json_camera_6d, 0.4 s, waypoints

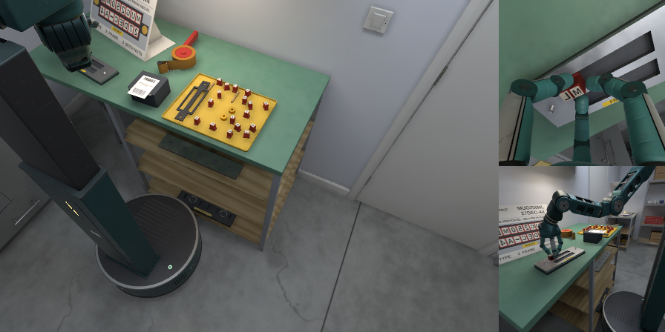R -726 -492 1376, -3 59 81, -10 80 -59, 21, tips 0 -21 153, 12 7 150, -17 10 152. Base. Camera 1836, 5 -56 -82
{"arm": {"position": [-0.726, -0.492, 1.376], "rotation": [0.995, 0.096, -0.036, -0.099, 0.804, -0.586], "gripper": 0.021, "thumb": [0.000, -0.021, 0.153], "index": [0.012, 0.007, 0.150], "middle": [-0.017, 0.010, 0.152]}, "base": [0.000, 0.000, 0.000]}

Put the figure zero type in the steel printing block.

{"arm": {"position": [-0.719, -0.511, 1.349], "rotation": [0.980, 0.196, -0.041, -0.182, 0.784, -0.594], "gripper": 0.025, "thumb": [0.000, -0.023, 0.152], "index": [0.016, 0.009, 0.151], "middle": [-0.019, 0.011, 0.152]}, "base": [0.000, 0.000, 0.000]}
